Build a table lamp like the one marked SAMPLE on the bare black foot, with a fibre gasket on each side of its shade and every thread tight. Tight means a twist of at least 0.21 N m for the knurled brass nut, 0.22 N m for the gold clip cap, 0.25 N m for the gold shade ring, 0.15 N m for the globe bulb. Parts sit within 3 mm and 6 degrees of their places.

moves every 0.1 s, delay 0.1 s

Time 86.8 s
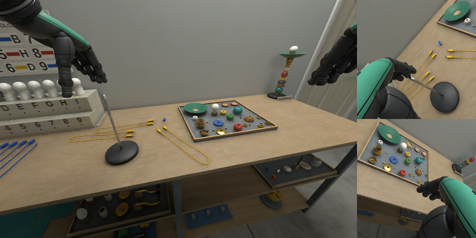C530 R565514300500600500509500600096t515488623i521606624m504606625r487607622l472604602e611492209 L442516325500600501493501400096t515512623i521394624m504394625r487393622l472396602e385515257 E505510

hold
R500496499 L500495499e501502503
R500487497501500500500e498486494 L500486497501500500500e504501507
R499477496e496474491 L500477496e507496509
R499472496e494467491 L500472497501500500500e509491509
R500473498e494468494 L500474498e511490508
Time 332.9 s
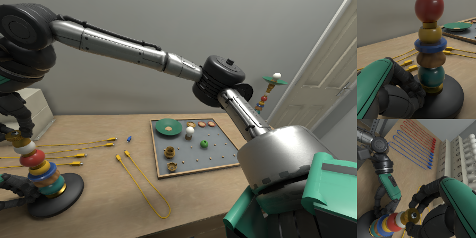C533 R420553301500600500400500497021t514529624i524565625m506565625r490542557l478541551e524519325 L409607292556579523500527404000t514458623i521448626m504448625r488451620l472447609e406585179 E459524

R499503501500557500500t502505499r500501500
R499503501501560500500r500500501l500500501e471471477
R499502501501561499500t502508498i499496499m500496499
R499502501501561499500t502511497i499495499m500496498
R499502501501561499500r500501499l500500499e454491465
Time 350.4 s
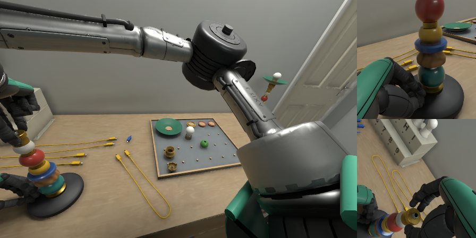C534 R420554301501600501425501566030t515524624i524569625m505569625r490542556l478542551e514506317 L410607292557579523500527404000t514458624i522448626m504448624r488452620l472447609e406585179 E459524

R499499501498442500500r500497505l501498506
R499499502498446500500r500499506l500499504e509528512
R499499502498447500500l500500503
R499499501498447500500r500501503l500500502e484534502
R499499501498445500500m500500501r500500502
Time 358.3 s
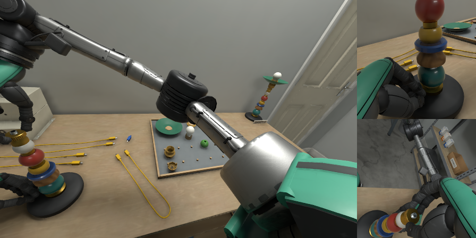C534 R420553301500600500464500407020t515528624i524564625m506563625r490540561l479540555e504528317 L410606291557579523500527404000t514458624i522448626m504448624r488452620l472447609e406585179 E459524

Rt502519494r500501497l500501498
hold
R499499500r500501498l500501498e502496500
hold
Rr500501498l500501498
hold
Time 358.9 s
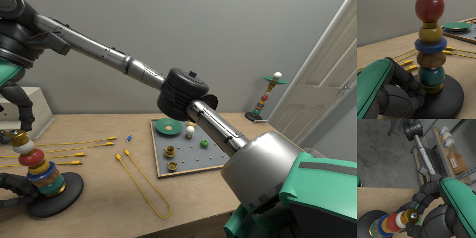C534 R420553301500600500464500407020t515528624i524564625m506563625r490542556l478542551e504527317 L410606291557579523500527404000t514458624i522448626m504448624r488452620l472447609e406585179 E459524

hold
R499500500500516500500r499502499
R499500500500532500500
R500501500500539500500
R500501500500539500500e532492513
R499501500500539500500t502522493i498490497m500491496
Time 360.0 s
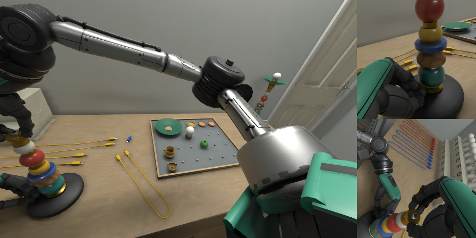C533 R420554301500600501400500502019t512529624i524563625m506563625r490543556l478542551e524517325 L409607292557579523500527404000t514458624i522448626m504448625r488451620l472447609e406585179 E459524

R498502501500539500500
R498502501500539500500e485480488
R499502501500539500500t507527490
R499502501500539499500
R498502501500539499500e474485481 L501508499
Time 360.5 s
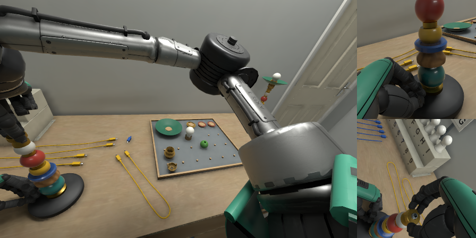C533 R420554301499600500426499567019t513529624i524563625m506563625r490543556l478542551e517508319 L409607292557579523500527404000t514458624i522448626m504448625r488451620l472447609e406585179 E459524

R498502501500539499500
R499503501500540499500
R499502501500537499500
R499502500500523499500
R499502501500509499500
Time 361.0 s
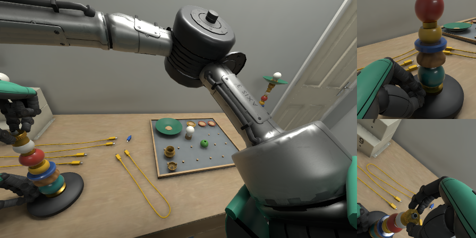C534 R420553301499600500477500597019t513529624i524563625m506563625r490543556l478542551e506503310 L410606292557579523500527404000t514458624i522448626m504448625r488451620l472447609e406585179 E459524

R499502501
hold
R499502501500499499500t505521493i498491497m500491496
R499501501500493499500t502507498i499497499m500497499
R499501501499483499500t500499500i500501500m500501500e513498508
R499501501499468499500t500499500i500501500m500501500 L501507500
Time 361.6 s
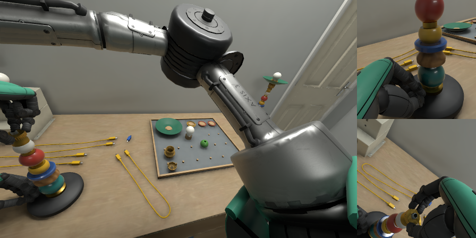C534 R420553301499600501476499597020t513528624i524563625m506563625r490543556l478542551e505503310 L410606292557579523500527404000t514458624i522448626m504448625r488451620l472447609e406585179 E459524

R499501501499456499500t500499500i500502500m500502500
R499501501499450500500t500499500i500502500m500502500e536515526
R500500501499448500500t500496500i500505500m500506500r500499501l500499501
R500499501499448500500t501496500m500505500r500499502l500500503
R499500500499448500500t501498500r500498506l500499504
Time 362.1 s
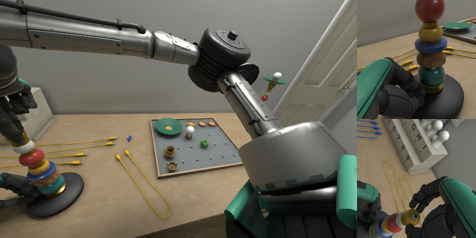C534 R420553301501600501410500544030t513524624i524568625m506569625r490543556l478542551e522512322 L410606292557579523500527404000t514458624i522448626m504448624r488452620l472447609e406585179 E459524

R499500501499447500500i500502500r500499504l501498506e509527511
R499500501499447500500r500499506
R499499501498448500500t501500500r500499505l501500502
R499500501498448500500r500499503l500500502
R499500501499448500500r500500502e467516490
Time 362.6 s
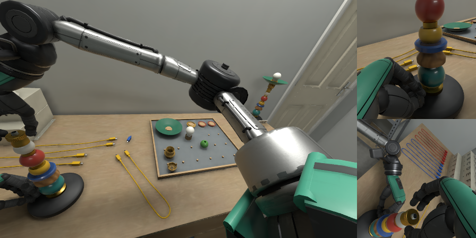C533 R420553301500600501412501452033t515522624i524571625m506571625r490540564l478540558e518525325 L410607292557579523500527404000t514458624i522448626m504448624r488452620l472447609e406585179 E459524

R499500500499449500500
R499500500499461500500r500500501
R500500500499475499500l501499501
R500500500500488499500
hold
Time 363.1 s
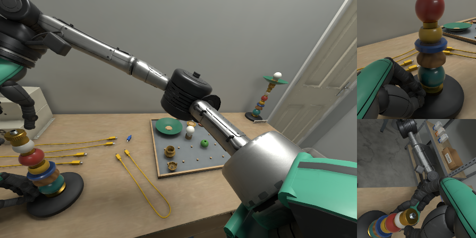C534 R420553301500600500463500407033t515522624i524571625m506571625r490540566l478539560e504527318 L410606292557579523500527404000t514458624i522448626m504449624r488452620l472447609e406585179 E459524

hold
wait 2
R500501501t500502500i500498500m500497500
R500502501t500504500i500496500m500495500
hold
Rt500503500i500496500m500495500
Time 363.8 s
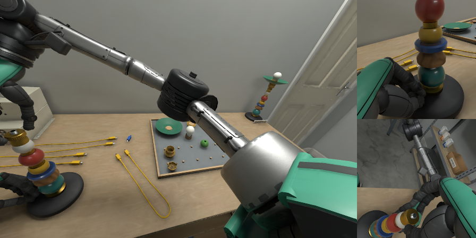C534 R420553301500600500463500407026t515525624i524568625m506566625r490540566l479539560e504528318 L410606292557579523500527404000t514458624i522448626m504449624r488452620l472447609e406585179 E459524

R499501501t500503500i500496500m500495500
Rt500499500i500496500m500495500
Rt500499500i499500500m500499500
Rt501510498i499496499m500495498r500500499l500501499
Rt502521494i498491497m499491495r500500497l501500497
Rt503528491i498487496m499487494l501500497
Rt502526491r500500497l501500497
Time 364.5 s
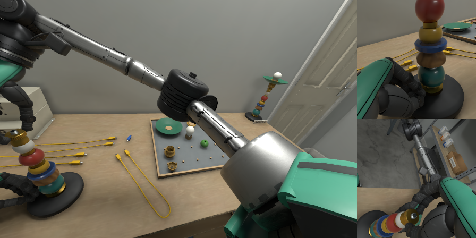C534 R420553301500600500463500407021t515528624i524564625m506563625r490540564l479539558e504528318 L410606292557579523500527404000t514458624i522448626m504448624r488452620l472447609e406585179 E459524

Rt502526491i498486496m500486495r500500497l501500497
R499500501499502500500t502522493i498488496m500488495e503497501
R500501501500515500500t502518495i499490497m500490496r500500497l500500498e515497509
R500502501500530499500l500500498
R501502501500537500500t502520494i499490497r500501497l500500498 L501507499
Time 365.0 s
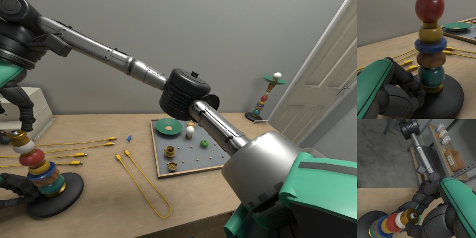C534 R420554301500600500456500410020t515528624i524564625m506562625r490540561l479539554e507527319 L410606292557579523500527404000t514458624i522448626m504448624r488452620l472447609e406585179 E459524

R500502501500538500500t503523492i498489496m500488495l500501498e531492513
R500502501500538500500t503526491i498487496m500487494r500501498
R500503501500538500500t504527490m499486494r500501498
R500503501500539500500l500501499
R500503501500539500500i497488496r499501499
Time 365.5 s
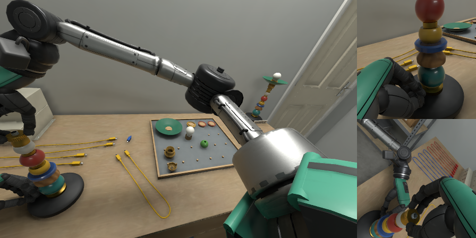C533 R420554301500600500409500459019t514528624i525563625m507563625r490541557l479540552e521523325 L410607292557579523500527404000t514458624i522448626m504448624r488452620l472447609e406585179 E459524

R500503502500538500500e506476496
R500503502501538499500
R500504502501539499500r500502499l500501500
R500504502501539500500
R500504502501539500500
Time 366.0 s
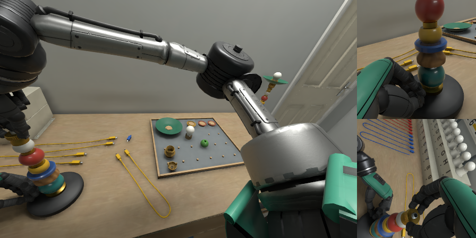C534 R420553301500600500404500527019t514529624i524564625m505563625r490542556l478541551e524511323 L410606292557579523500527404000t514458624i522448626m504448625r488451620l472447609e406585179 E459524

R500504502500538499500
R500504502500538499500e475484482
R501504502501536499500e474486481
R501504502501524499500e483492487
hold
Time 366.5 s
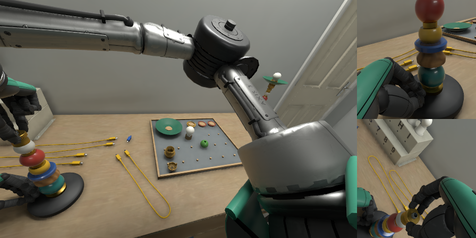C533 R420554301499600500446499584019t514529624i524564625m505563625r490543556l478542551e512503315 L410607292557579523500527404000t514458624i522448626m504448625r488451620l472447609e406585179 E459524

hold
hold
R500503502500493499500t503520494i498490497m500490496
R500502502500483499500t501507499i499496499m500496499
R500502502500467499500t500499500i500501500m500501500
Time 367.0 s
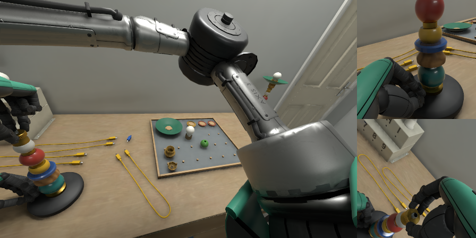C534 R420553301499600500445499584020t515529624i524564625m505563625r490543556l478542551e513503315 L410606292557579523500527404000t514458624i522448626m504448625r488451620l472447609e406585179 E459524

R500503501499454499500i500501500e526518520
R500502500499448499500t499499500i500502500m500503500
R500500500499446500500t499498500i500502500m500503500
R499500500499445500500t499495500i500504500m500506500r500499501l500499501
R499499501499446501500t500496500i500504500m501506500r500499502l500500503e498526507 L501508499
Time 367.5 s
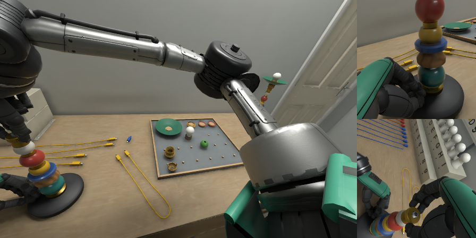C533 R420554301501600500401501511026t515526624i524568626m505567625r490543556l478542551e524517325 L409607292557579523500527404000t514458624i522448626m504448624r488452620l472447609e406585179 E459524

R499499501499446501500r500498506l500499504
R499499501499446501500i500501500m501501500r500499504l501498506
R499500501499446500500r500498506 L501507499
R499501501499448500500r500499505l501500502e460511484
R499500500499460500500l500500502
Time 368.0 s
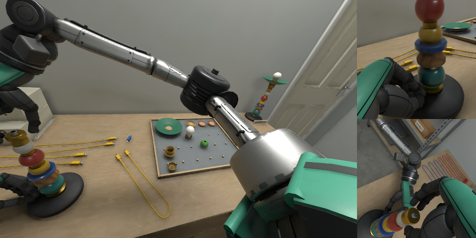C534 R421553301500600501429501430034t515522624i524571626m506571625r490541562l478540557e515526323 L410606292557579523500527404000t514458624i522448626m504448624r488452620l472447609e406585179 E459524

R499500500499474500500r500500502
R499500500499488500500r500500501
Rl501499501
hold
hold
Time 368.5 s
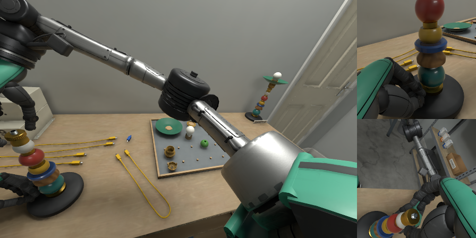C534 R420553301500600499464499407034t515522624i524571626m506571625r490540566l479539560e505527318 L410606292557579523500527404000t514458624i522448626m504448624r488452620l472447609e406585179 E459524

hold
hold
R500501501
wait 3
R499500501501499499500t500505500i500494500m500495500
hold
Ri500494500m500495500
Rt500504500i500494500m500495500
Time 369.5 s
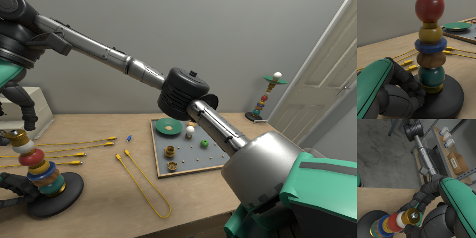C534 R421553301501600500464501407025t515526624i524566626m506567626r490540566l479539560e504527318 L410606292557579523500527404000t514458624i522448626m504448624r488452620l472447609e406585179 E459524

Rt500504500i500499500m500499500
Rt501500500i500498499m500499499
Rt501510497i499493498m500494497r500500499l500501499
Rt502521493i498488496m499489495r500500497l500500497
Rt503527490i497485495m499486494l501500497
Rr500500497l501500497
Ri498485495r500500497l501501497
Rm500487495
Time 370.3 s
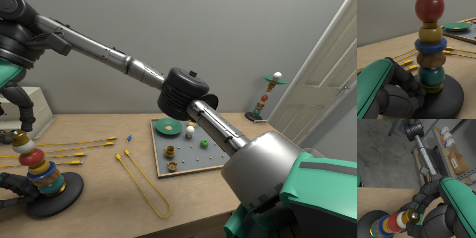C534 R421554301501600500464501407020t515529624i524564625m506564625r490540563l479539557e504527318 L410606292557579523500527404000t514458624i522448626m504448624r488452620l472447609e406585179 E459524

R499499501500501500500r500500497l500500498
R500500500500510500500r500501497l500500498
R500501500500519500500e519498511
R500501500500523500500
R500501500500523500500t505526490r500501498l500501498
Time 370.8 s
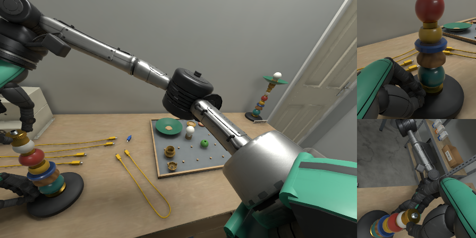C534 R420554301501600500452501412019t513529624i525563625m506564625r490541558l479540553e508527320 L410606292557579523500527404000t514458624i522448626m504448624r488452620l472447609e406585179 E459524

R499501501500523500500
R499501501500524500500
R499501501500524500500t507527490r499501499l500501499
R499502501500524500500e518491505
R499502501500524500500
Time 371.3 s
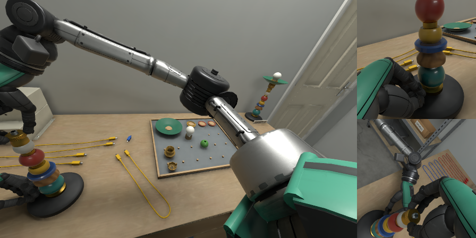C534 R420554301501600500417501444019t512529624i525562625m506564625r490542556l478541551e519524325 L410606292557579523500527404000t514458624i522448626m504448624r488452620l472447609e406585179 E459524

R499502501501524500500
R499502501501524500500t508527490r500501500
R499502501500524500500
R499502501500524500500e506485498
R499502501500524500500
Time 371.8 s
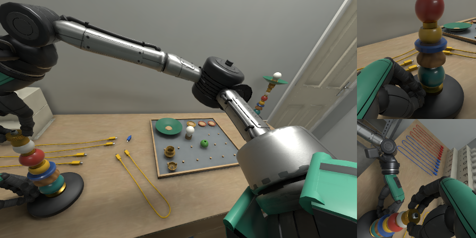C534 R420553301500600500401500485019t512529624i525562625m506564625r490543556l478542551e524517325 L410606292557579523500527404000t514458624i522448626m504448624r488452620l472447609e406585179 E459524

R499502501500524500500
R499503501501522499500t509527490i496486495
R499503501501514499500
hold
hold
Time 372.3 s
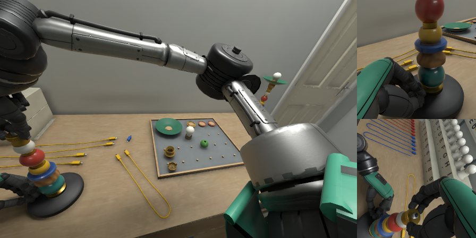C533 R420553301500600501402500518019t514529624i524563625m506564625r490543556l478542551e524513324 L410606292557579523500527404000t514458624i522448626m504448625r488451620l472447609e406585179 E459524

hold
R499502502500491499500t504514496i499493498m500493498
R499501502499482499500t499500500i500499500m500499500e502507503
R500501502499484500500t499499500i500501500m500501500
R500501501500491500500t499499500i500501500m500502500
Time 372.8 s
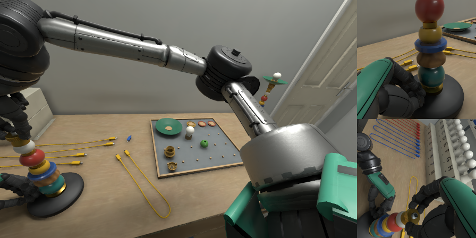C534 R420553301500600500400500503022t515527624i524564626m506564625r490543556l478542551e525515324 L410606292557579523500527404000t514458624i522448626m504448624r488452620l472447609e406585179 E459524

Rt499499500i500502500m500503500
Rt499498500i500502500m500503500
Rt500495500i499506500m500505500r500499502l500499503
Rt501496500r500498506
Rt501498500i500503500r500499505l501498506
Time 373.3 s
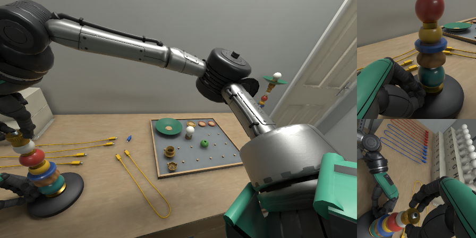C534 R420554301500600501400500498028t514525624i524568626m506568625r490543557l478541551e525515324 L410606292557579523500527404000t514458624i522448626m504448624r488452620l472447609e406585179 E459524

Rl501499503
Rr500500502
Rr500500502l500500502
Rt500503500i500496500m500497500r500499504l500499504
Rt500505500i500494500m500495500
Ri500494500
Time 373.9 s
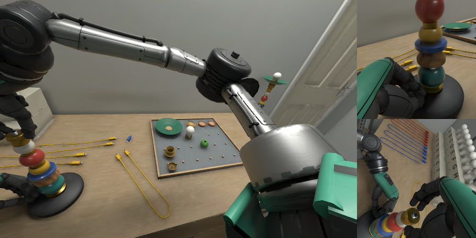C534 R420554301500600501400500498030t515524624i524569626m506570625r490541565l478539559e525515324 L410606292557579523500527404000t514458624i522448626m504448624r488452620l472447609e406585179 E459524

R499501501499500500500t500504500i500493500m500495500
Rt500504500i500498499m500495500
Rt500499500m500495500
Rt501505499i499495499m500498499
Rt501515496i498489498m500494497r500500498l501501498
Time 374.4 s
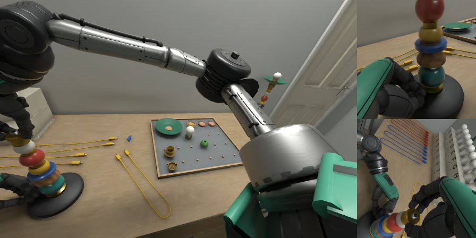C534 R420554301500600500400500498023t515527625i524565625m506564626r490540566l478539560e525515325 L410606292557579523500527404000t514458624i522448626m504448624r488452620l472447609e406585179 E459524

Rt502522494i498487497m500491496r500500497
Rl501501497
Ri498487496r500500497l501500497
Rr500500497 Lt501497499
Rl500500498
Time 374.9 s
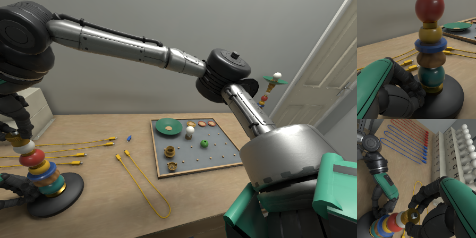C534 R420554301500600500400500498020t515528624i524563626m506563625r490540562l479540556e525515325 L410606292557579523500527404000t514458624i522448626m504448624r488452620l472447609e406585179 E459524

R500500500500501500500r500500497l500500498
R500501500500509500500
R499502500500518499500m499491496r500501497l500501498
R499502501501523499500t503523492i497486495m499489495l500501498
R500502501501524500500t505526491i497486495m499488495r500501498
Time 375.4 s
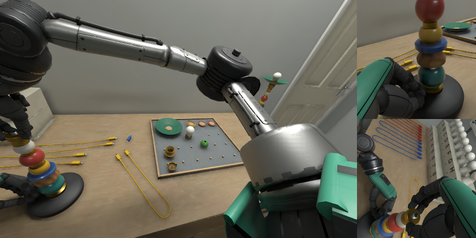C534 R420554301500600499401500511020t513528624i525562626m506564625r490540559l479540553e525513324 L410606292557579523500527404000t514458624i522448626m504448624r488452620l472447609e406585179 E459524

R500502501500524500500t508528489i497485494m500487494r500501498l500501498
R499502502500524500500i497485495e490486491
R499502502501524500500r499501499l500501499
R500502501501524499500t511528489r499502500
R500502501500524499500
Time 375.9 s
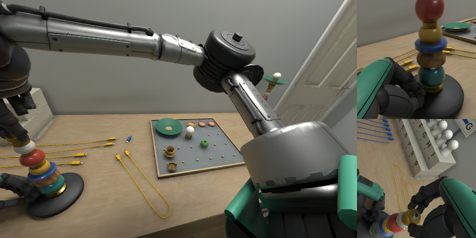C533 R420554301500600500417500556018t510529624i525561626m507564625r490542556l478542551e519506319 L410607292557579523500527404000t514458624i522448626m504448625r488451620l472447609e406585179 E459524

R499502502500524499500 L501508499
R499502501500524500500e483491487
R499502501500523500500
R499502501500518499500t512528489m499486494
R499502501500512499500
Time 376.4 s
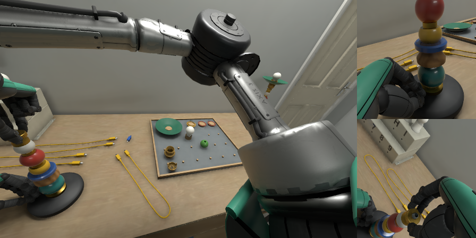C534 R420554301499600500444500583018t511529624i525562626m507564625r490543556l478542551e513502314 L410606292557579523500527404000t514458624i522448626m504448625r488451620l472447609e406585179 E459524

R499502501500509499500
R499502501500508499500
R499502501500508499500
R499502501500509499500
R499502501500514499500t509529489i496484494m499488495
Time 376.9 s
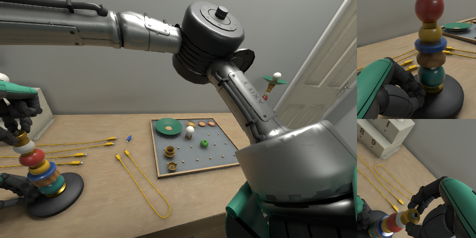C534 R420554301500600500462500592019t514528624i525562626m506562625r490543556l478542551e508501311 L410606292557579523500527404000t514458624i522448626m504448625r488451620l472447609e406585179 E459524

R499502501500518500500e486497488
R498502500500513500500
hold
R499502501499501499500
hold
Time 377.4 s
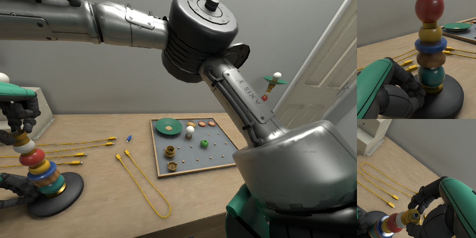C534 R420553301500600501480499598019t513529624i524562626m506563625r490543556l478542551e504500307 L410606292557579523500527404000t514458624i522448626m504448625r488451620l472447609e406585179 E459524

R499502501499499499500t509522493i497488496m500491496
R499501501499493500500t503508499i499496499m500497499
R500501501499484500500t500499500i500501500m500501500
R500501501499468499500t500499500i500501500m500501500e524503518
R499501501499455499500t500499500i500502500m500502500
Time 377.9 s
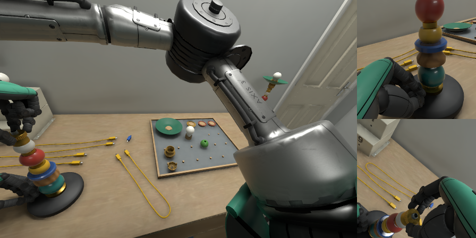C534 R420553301500600500469500595021t513527624i525563626m506563625r490543556l478542551e507501310 L410606292557579523500527404000t514458624i522448626m504448625r488451620l472447609e406585179 E459524

R499500501499448500500t499498500i500502500m500502500
R500500501499447500500t500496499i500507499m500506500r500499501l500499501e535520525
R500500500499446501500i499507499m500506500r500500503
R499499500499446501500t501498500i499505499r500499504l501498505
R499499501499446501500i499501500r500498507l501499504
